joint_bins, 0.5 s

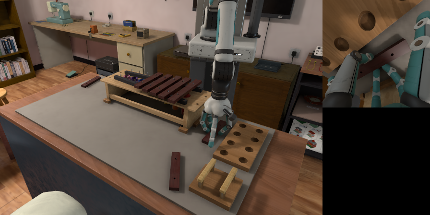R joints -13 42 110 0 29 118, 539 114 27, 0 0 -100, -26 -97 0, 32, tips 0 -25 147, 112 -37 129, 14 20 147, -13 19 147, -112 -37 130. Torso joints 711. Base. Camera 1327 190 571, -81 -31 -50, -36 93 0

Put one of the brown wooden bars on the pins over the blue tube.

124 107 132 128 144 109 24 128 139 123 120 130 135 123 121 125 132 122 125 137 131 135 128 128 128 128
